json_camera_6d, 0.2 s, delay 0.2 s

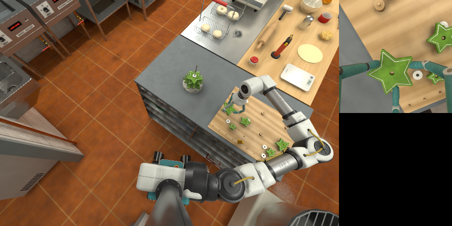R 402 -26 1028, 0 36 93, -8 93 -36, 62, tips 0 -41 199, 31 19 199, -30 18 199. Base. Camera 1024, -1 -36 -93
{"arm": {"position": [0.402, -0.026, 1.028], "rotation": [0.997, 0.075, -0.033, -0.081, 0.931, -0.355], "gripper": 0.062, "thumb": [0.000, -0.041, 0.199], "index": [0.031, 0.019, 0.199], "middle": [-0.030, 0.018, 0.199]}, "base": [0.000, 0.000, 0.000]}

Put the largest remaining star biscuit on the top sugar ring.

{"arm": {"position": [0.347, -0.105, 0.976], "rotation": [0.951, 0.289, -0.114, -0.311, 0.887, -0.342], "gripper": 0.047, "thumb": [0.000, -0.029, 0.198], "index": [0.026, 0.007, 0.197], "middle": [-0.029, 0.010, 0.198]}, "base": [0.000, 0.000, -0.001]}
